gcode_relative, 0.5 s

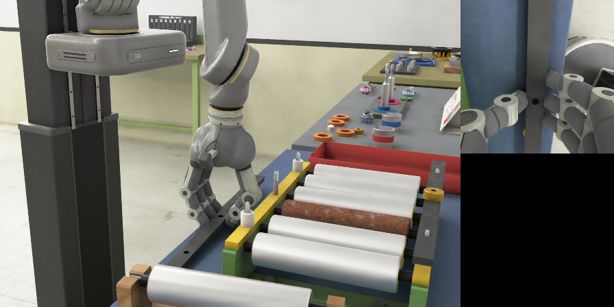R 467 -159 848, -9 4 -100, -98 -19 8, 18, tips 0 -24 175, 30 17 178, 0 17 178, -30 17 178. Base. Camera 995 -951 1248, -52 81 -29, 84 54 1

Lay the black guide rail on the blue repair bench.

G91 G1 X0.1 Y0.1 Z-2.6 A0.0 B0.0 C0.0 S26.1
M100 (thumb) 0.0 -33.4 13.0
M100 (index) 0.0 22.4 7.5
M100 (middle) 0.0 22.4 7.4
M100 (ring) 0.0 22.4 7.5
